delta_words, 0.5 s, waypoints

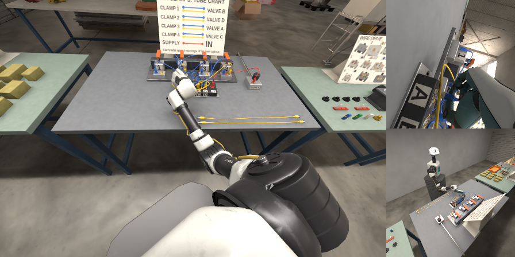R -23 443 657, 39 41 82, -89 -6 45, 2, tips 17 34 106, 19 56 108, 6 45 62, -10 43 55, -22 42 50. Base. Camera 504, 5 82 58, 100 -6 0

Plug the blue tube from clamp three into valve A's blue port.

R down 17 tipaway 0 close 2t502518490i503483489m500500501r500500501l501500500 B500500500
